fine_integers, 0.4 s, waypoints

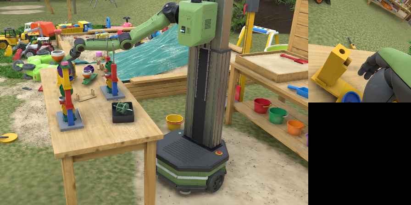R 607 -567 67, 0 0 -100, 48 -88 -1, 73, tips 15 3 125, 21 91 126, 4 91 125, -13 91 121. Base. Camera 1552 1247 776, -62 -66 -42, -73 68 1
60701,-56681,6702,-30377,-7788,45,7292,1523,289,12461,2094,9092,12573,391,9071,12538,-1291,9139,12127,0,0,0

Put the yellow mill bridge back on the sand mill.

60767,-56576,2225,-30294,-7455,-656,7281,1537,258,12460,2096,9073,12575,389,9071,12537,-1294,9121,12127,10,0,5
